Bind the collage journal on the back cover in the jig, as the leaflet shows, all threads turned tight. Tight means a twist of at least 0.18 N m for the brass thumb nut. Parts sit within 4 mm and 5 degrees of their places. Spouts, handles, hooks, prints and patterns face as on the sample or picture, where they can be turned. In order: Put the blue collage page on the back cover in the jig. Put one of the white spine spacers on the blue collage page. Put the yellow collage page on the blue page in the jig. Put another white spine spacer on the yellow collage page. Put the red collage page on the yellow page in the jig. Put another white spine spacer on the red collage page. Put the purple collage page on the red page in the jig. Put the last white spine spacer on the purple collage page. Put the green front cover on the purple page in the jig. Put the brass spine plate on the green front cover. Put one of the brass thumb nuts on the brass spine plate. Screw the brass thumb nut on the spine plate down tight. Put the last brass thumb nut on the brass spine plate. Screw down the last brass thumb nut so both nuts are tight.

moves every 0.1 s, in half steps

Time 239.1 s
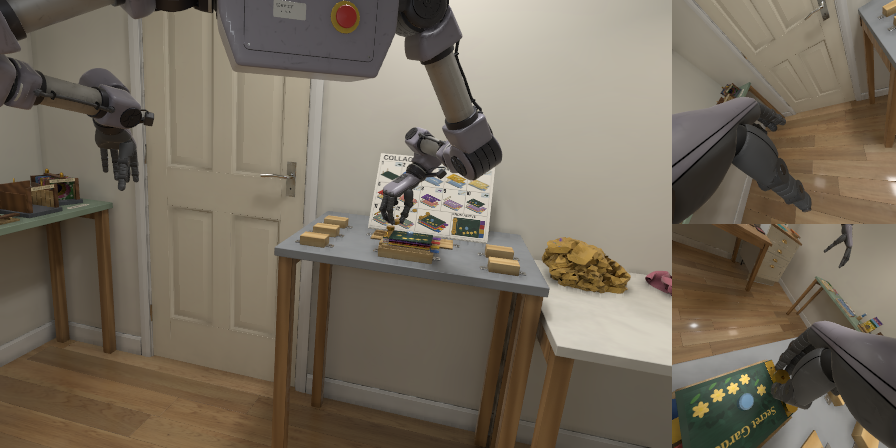C513 R546571570500600500409500458018t515529624i522561626m505562625r488543555l472540551e579515504 L381544505500600500526500403096t515512623i526395624m505394625r484394622l460398603e366484402

R440510482500472500500
R465518491500488500500
R486518496497496501500
R494510498
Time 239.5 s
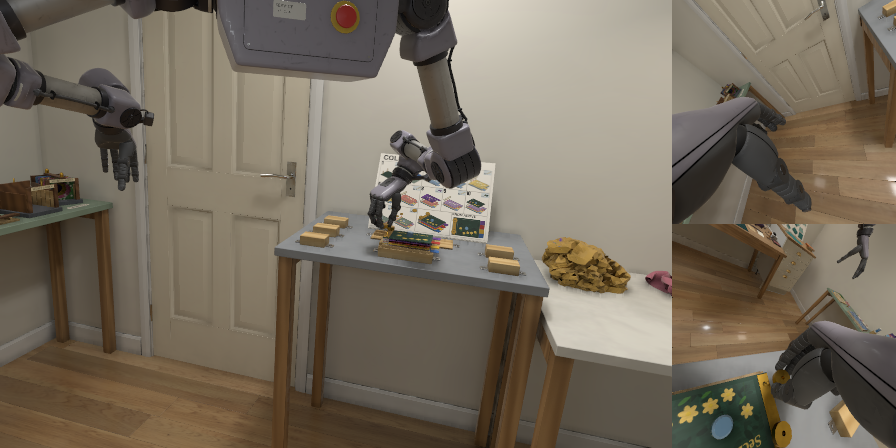C513 R539574568500600500414500450018t515529624i522561626m505562625r488543556l472540551e569521504 L381544505500600500526500403096t515512623i526395624m505394625r484394622l460398603e366484402

R497504501
hold
Rt503511497
hold
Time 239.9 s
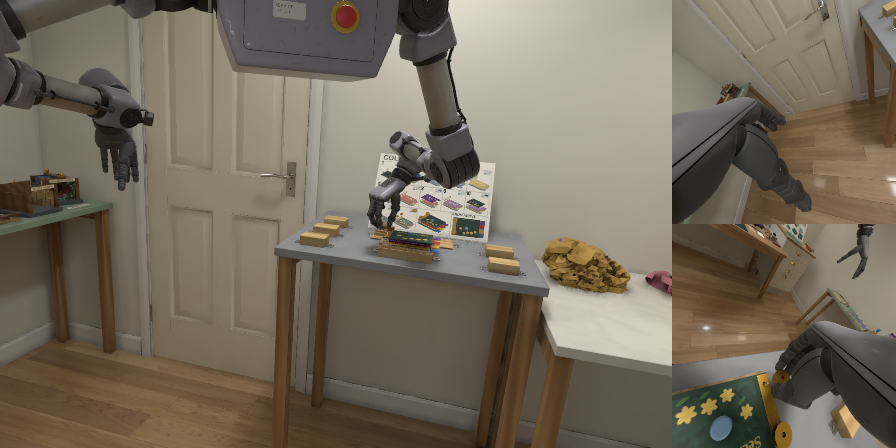C513 R539574568500600499413500450018t515529624i522561626m505562625r488543555l472540551e568521505 L381544505500600500526500403096t515512623i526395624m505394625r484394622l460398603e366484402

hold
hold
hold
R503500499
R507500497
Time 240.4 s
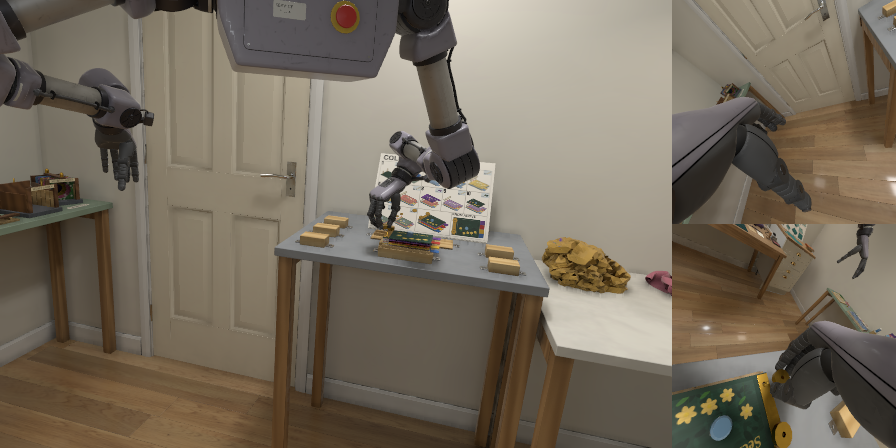C513 R539574568500600500413500450018t516529624i522561626m505562625r488543555l472540551e568521505 L381544505500600500526500403096t515512623i526395624m505394625r484394622l460398603e366484402

R511502495t500511497
R512502496
R512502496
R511504495
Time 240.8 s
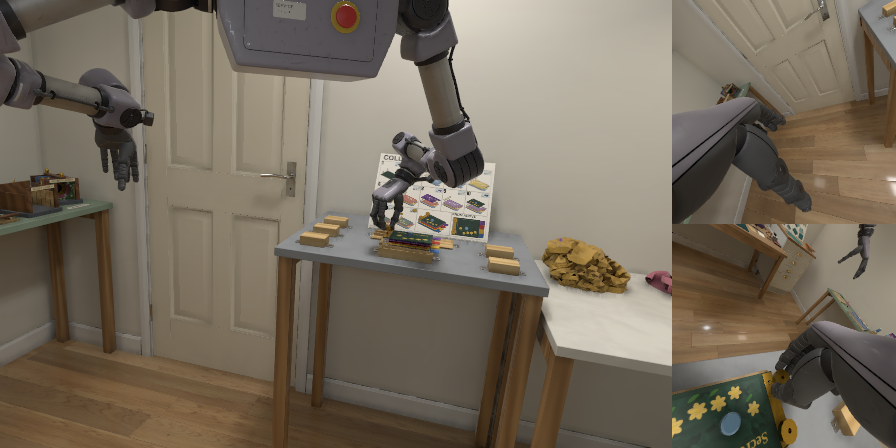C513 R542575567500600500413500450018t515529624i522561626m505562625r488543555l472540551e570520504 L381544505500600500526500403096t515512623i526395624m505394625r484394622l460398603e366484402

R508506496
R504508498
R503506499
R500506500
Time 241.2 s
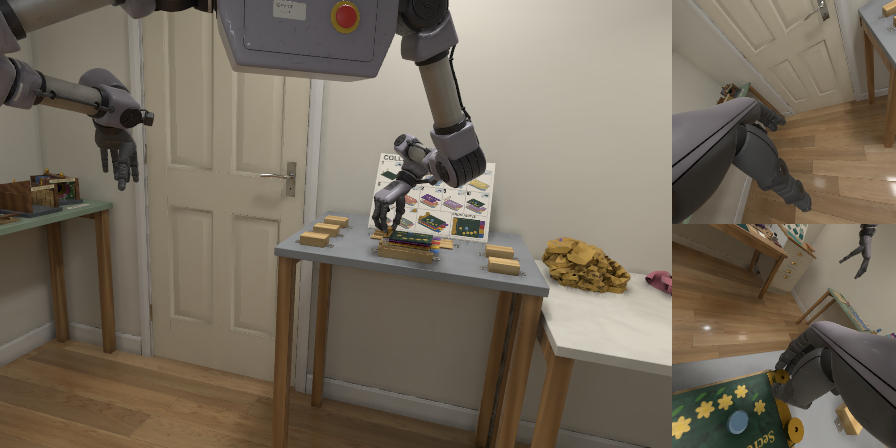C513 R543576567500600499413500450018t515529624i522561626m505562625r488543555l472540551e571520503 L381544505500600500526500403096t515512623i526395624m505394625r484394622l460398603e366484402

R500508500
R499508502
R500508500
hold
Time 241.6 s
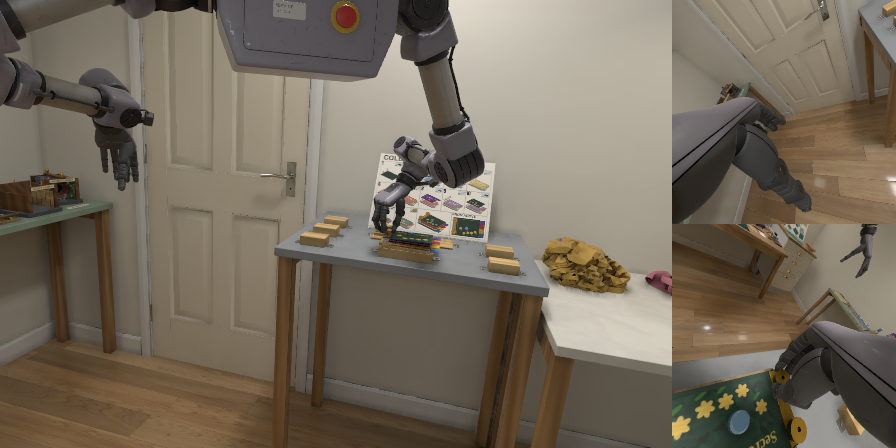C513 R543578567500600499413499450018t515529624i522561626m505562625r488543555l472540551e570521503 L381544505500600500526500403096t515512623i526395624m505394625r484394622l460398603e366484402

hold
hold
R500500500501502498500
R500500500501516498500t502515496i499491497m500493498
R500500500500534500500t502516495m500493497
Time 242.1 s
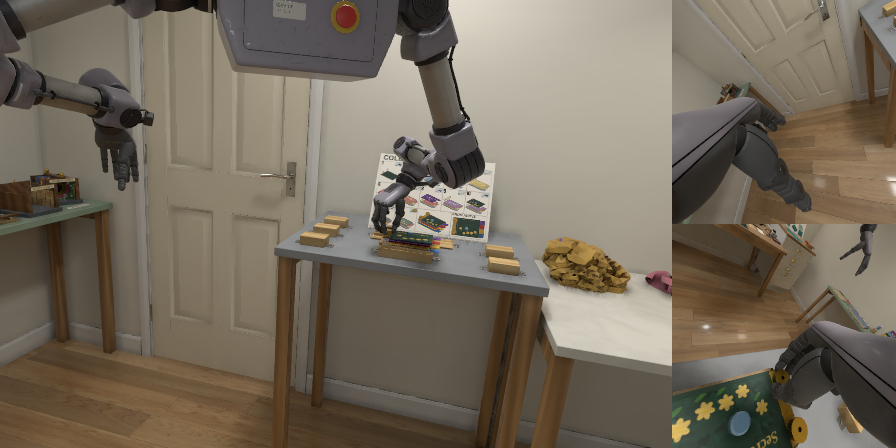C513 R543578567500600500411500454017t515529624i522560626m505562625r488543556l472540551e571521502 L381544505500600500526500403096t515512623i526395624m505394625r484394622l460398603e366484402

R499500502500558500500t503517495
R499500502502578501500i499491497
R499500502502596501500
R499500504500606500500
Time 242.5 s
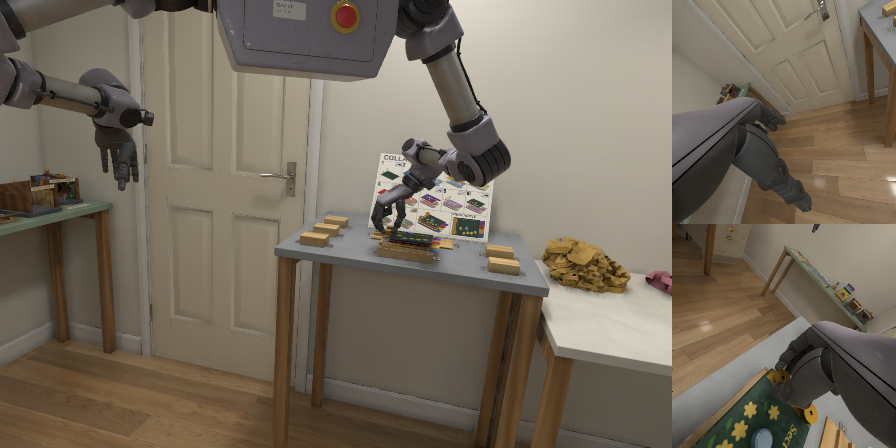C513 R542578567500600499400500504017t515530624i522560626m505562625r488543556l472540551e582517491 L381544505500600500526500403096t515512623i526395624m505394625r484394622l460398603e366484402

R499500504500614500500
R499500504503616499500
R499500504503616499500
R501500506503614499500
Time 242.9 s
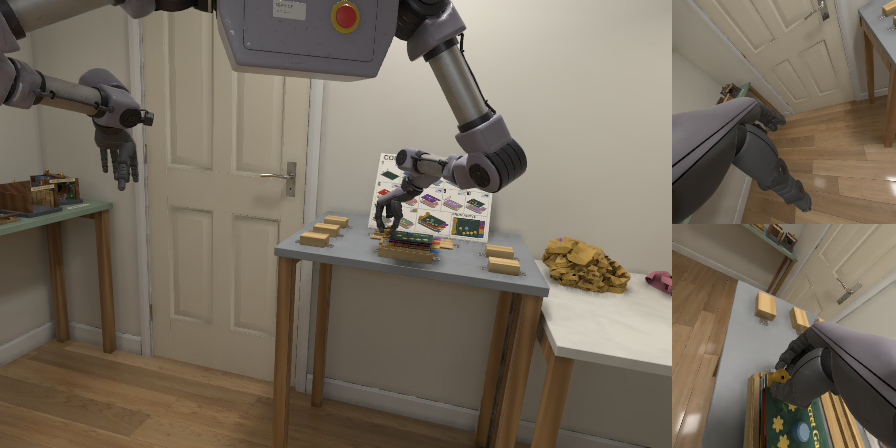C513 R542578567500600499434501575017t516530624i522561626m505562625r488543555l472540551e579518473 L381544505500600500526500403096t515512623i526395624m505394625r484394622l460398603e366484402

R503500507501614498500t501516495i499490496
R503500507502614497500
R503500507502616497500
R504500505499616497500
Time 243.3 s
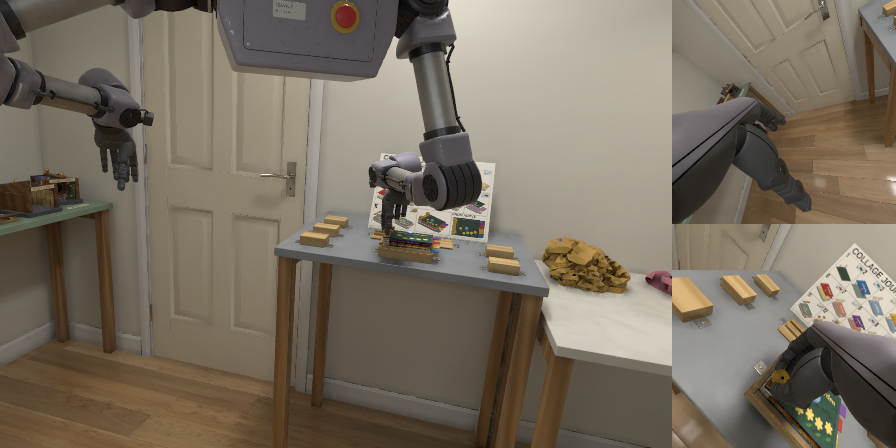C513 R542578568499600500510500599017t516529624i522560625m505561624r488543555l472540551e553528463 L380544505500600500526500403096t515512623i526395624m505394625r484394622l460398603e366484402

R507500504499614497500
R507500504499614497500
R506500502499614497500
R506498502499610497500t500518495i499493498m500495499
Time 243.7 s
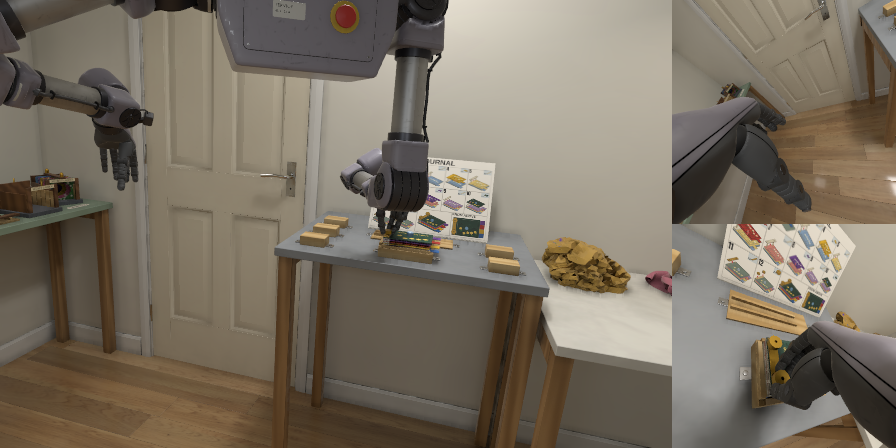C513 R543578568499600501580501561017t515528624i521559625m505561624r488543555l472540551e532532471 L380544505500600500526500403096t515512623i526395624m505394625r484394622l460398603e366484402

R504498501498580496500
R504498501497550498500
R506500499498532499500
R506500499498530499500t504518495m500494497
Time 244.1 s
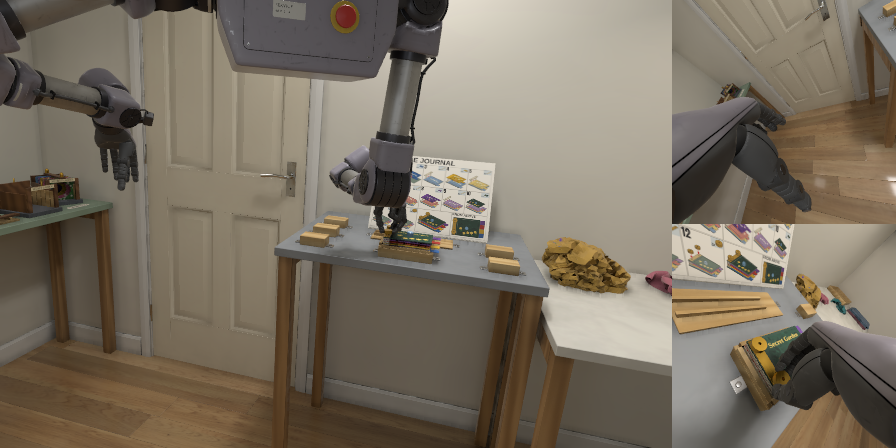C513 R543578568500600501598500522017t513528624i521558625m505561625r488543555l472540551e527532481 L380544505500600500526500403096t515512623i526395624m505394625r484394622l460398603e366484402

R504500501498530499500
R504500501497530501500t503514496i500495498m500496498
R504500501497534501500t500505499i500498500m500499500
R504500501497534501500t499500500i500501500m500500501
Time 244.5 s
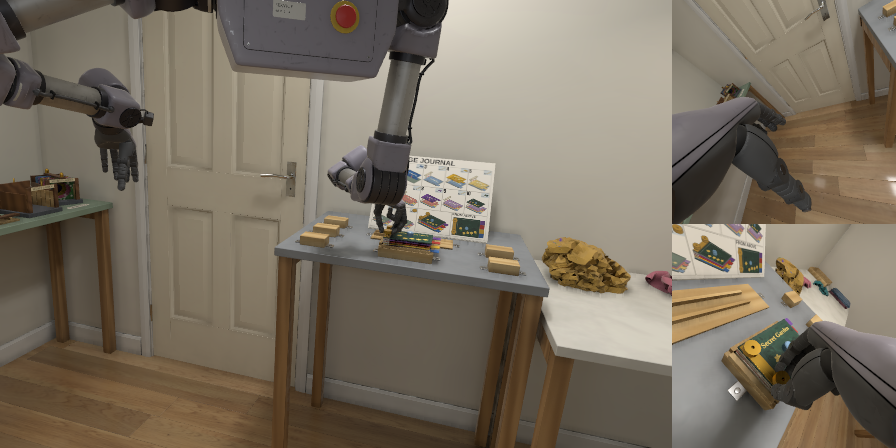C513 R543578568500600501600500500018t513527624i521558625m505561625r488543555l472540551e526532487 L380544505500600500526500403096t515512623i526395624m505394625r484394622l460398603e366484402

R503500499498524499500t499500500m500501500
Rt501500500i500502500m500501500
Rt501500500m500502500
Rt501498499i500503500m500504500
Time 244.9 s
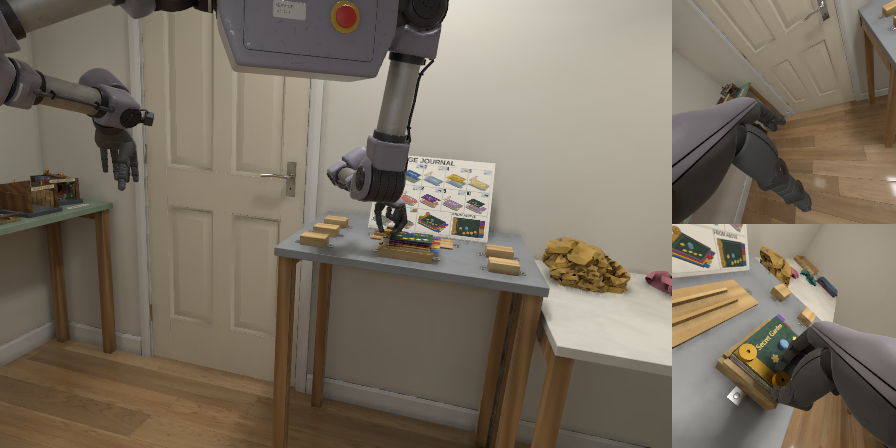C513 R544578568501600500599499489022t512525625i522560625m505563625r488543555l472540551e525531489 L381544505500600500526500403096t515512623i526395624m505394625r484394622l460398603e366484402

Rt501497499i500504500m500505500
Rt501497499
R500500500499498502500t500499500i500504500m500503500r500499502l500499501
R497500498499484502500t501501501i500505500r500499505l500499504
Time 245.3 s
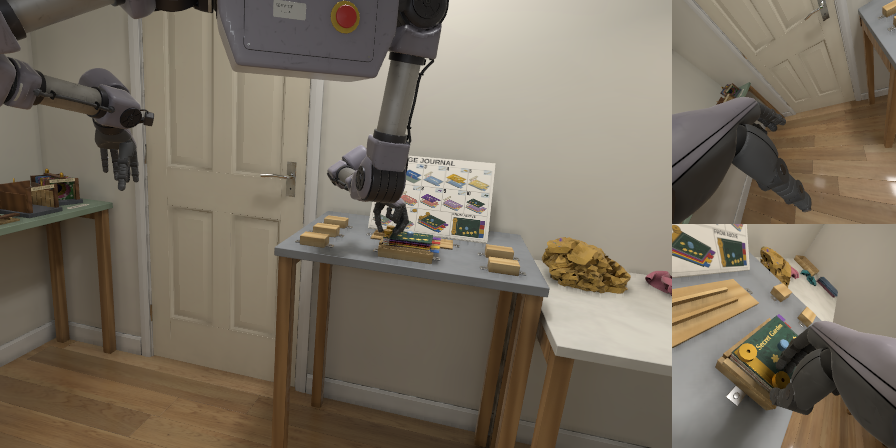C513 R544578568500600500599500489029t513522624i522564625m505568625r488543556l472540551e526531490 L381544505500600500526500403096t515512623i526395624m505394625r484394622l460398603e366484402

R495502497500466500500t501503501r500499505
R494502494500442500500r500499505l500499505
R497502498500422500500t501502500r500499505l500499504
R501500498500404500500r500499505l500499504
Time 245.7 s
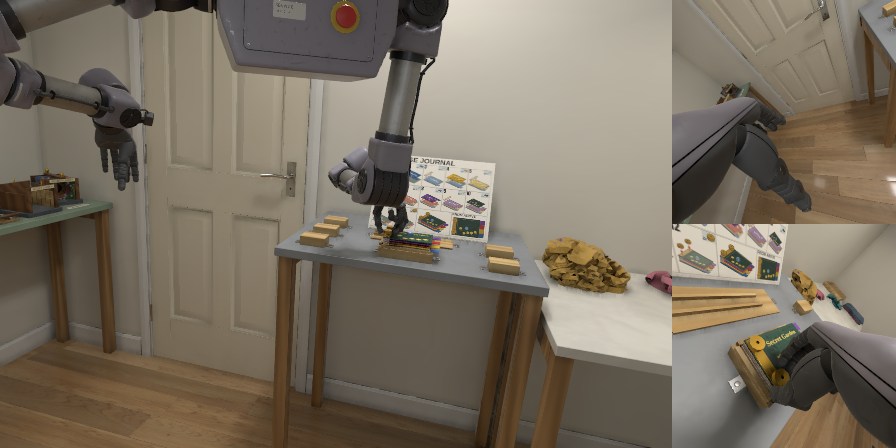C513 R543578568500600499596500527029t514525624i522568625m505568625r489541562l473539557e527532480 L381544505500600500526500403096t515512623i526395624m505394625r484394622l460398603e366484402

R500500500502394501500l500499503
R501500498502386501500r500499502
R501500498502384501500
R501498498502386501500
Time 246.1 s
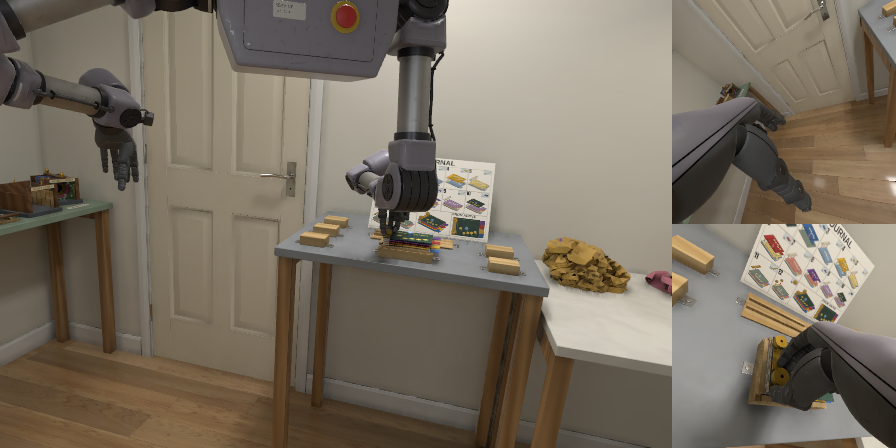C513 R543578567500600499549501587029t515525624i522568625m505568625r489540566l473538559e540530465 L381544505500600500526500403096t515512623i526395624m505394625r484394622l460398603e366484402

R500498500502386501500
R500498500502384501500
R500498500501384503500
R501498498499386502500
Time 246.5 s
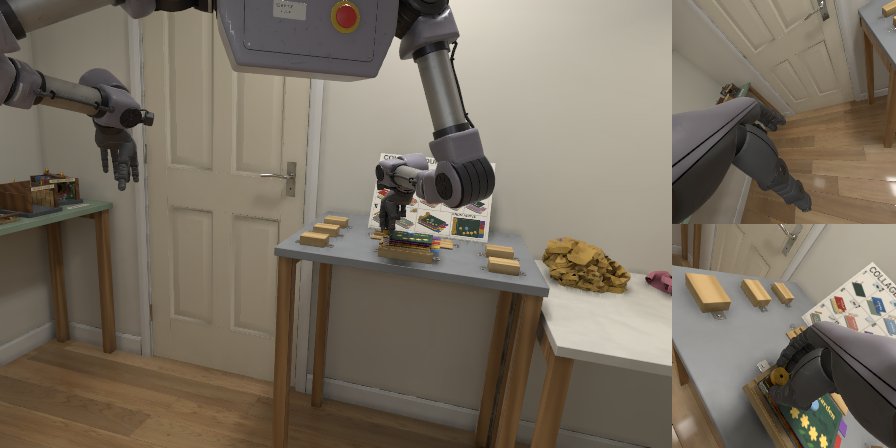C513 R543578567501600500470500596029t515525624i522568625m505568625r489540566l473538559e567524465 L381544505500600500526500403096t515512623i526395624m505394625r484394622l460398603e366484402

R501498498499386502500
R502498501498386503500
R502498501498384503500
R502498501498386503500
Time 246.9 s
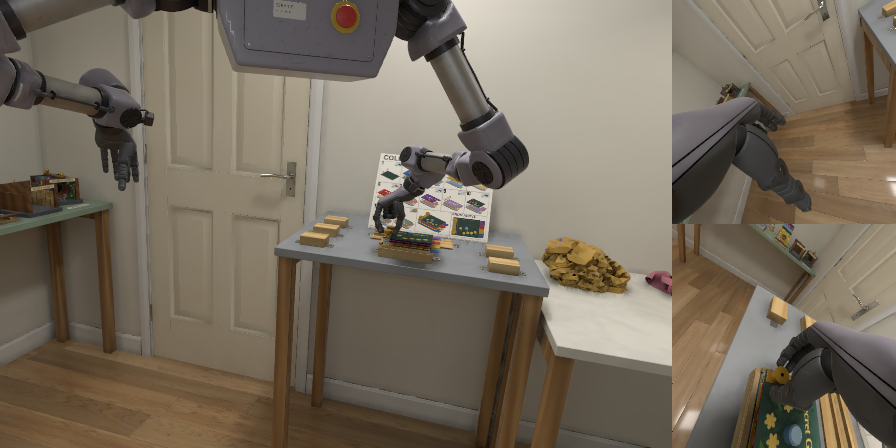C513 R543578567501600500410501544029t515525624i522568625m505568625r489540566l473538559e584516481 L381544505500600500526500403096t515512623i526395624m505394625r484394622l460398603e366484402

R500498500499388502500
R499496502499394502500
R499496502497406501500t500502500i500499500m500498500
R500498500497428501500t500505500i500496500m500495500
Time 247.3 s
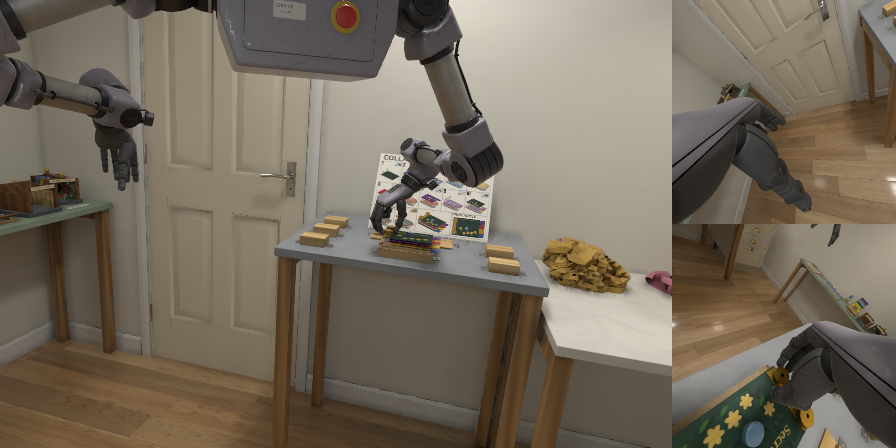C513 R543578567500600501404501472028t515525624i522568625m505568625r489540566l473538559e576519498 L381544505500600500526500403096t515512623i526395624m505394625r484394622l460398603e366484402

R500498500497450501500
R503500499497472501500t500505500i500496500m500495500
Rt500504500i500501500m500499500
Rt500503499i500498499m500498499
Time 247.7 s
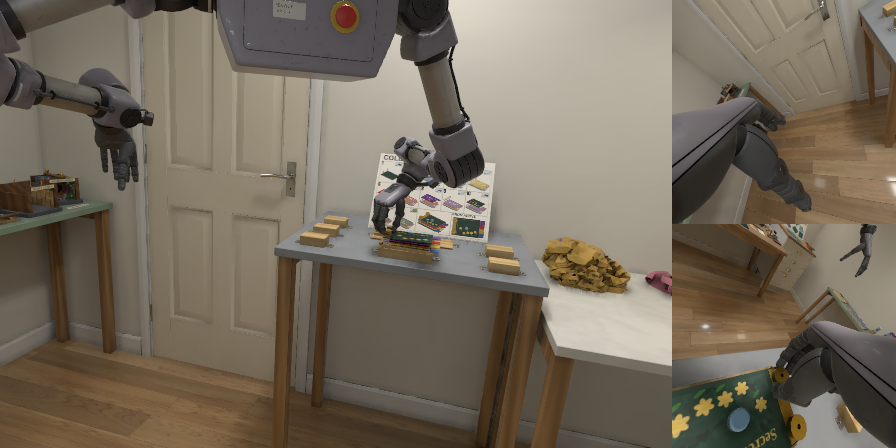C513 R543578567499600500413500450020t515530625i522566626m505564626r489540566l473538559e570521504 L381544505500600500526500403096t515512623i526395624m505394625r484394622l460398603e366484402

Rt501509497i500494498m500495497r500501498l500500498
R500500500500504500500t501510496i499492498m500493497r500500497
R500500500500516500500t501510497i499493499m500494498l500500497
R500500500500534500500t501510497r500500497
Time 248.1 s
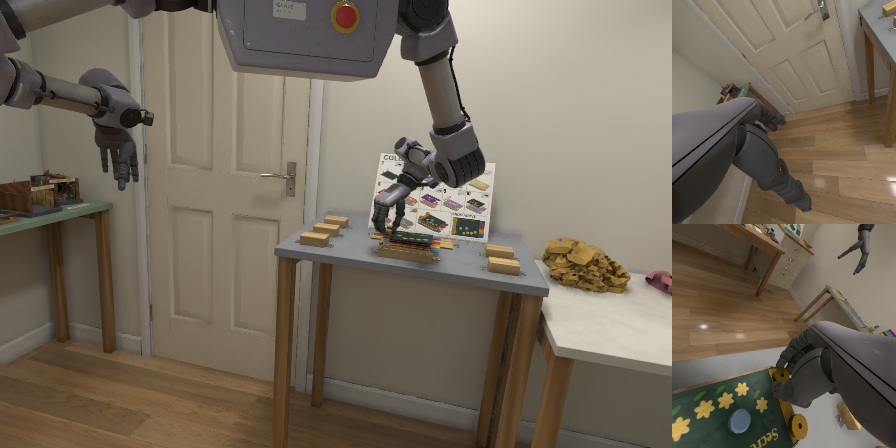C513 R543578567500600500411500454018t515531624i522565625m505563625r489540564l473538557e571520503 L381544505500600500526500403096t515512623i526395624m505394625r484394622l460398603e366484402

R500498500500558500500t501511497r500500497l500500498
R501500498500578500500l500500498
R501500498500596500500t502513497i499493498m500494498r500500497l500500498
R500500500500606500500t503515496i499492497m500493497l500500498
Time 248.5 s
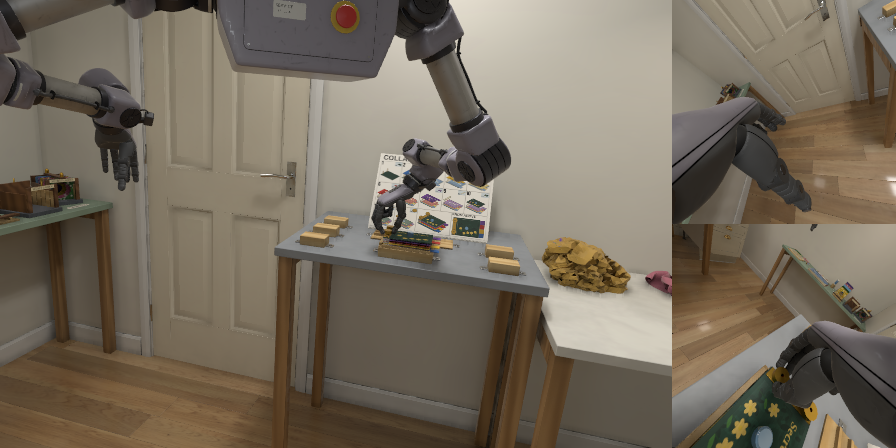C513 R543578567500600499400500505018t514531624i522565625m505563625r489540560l473538555e582516491 L381544505500600500526500403096t515512623i526395624m505394625r484394622l460398603e366484402

R500500500501614498500r500501497l500501498
R500500500503614499500m500492497l500501498
R500500500503616499500m500493497r500501498l500501498
R499500502503616499500r500501498
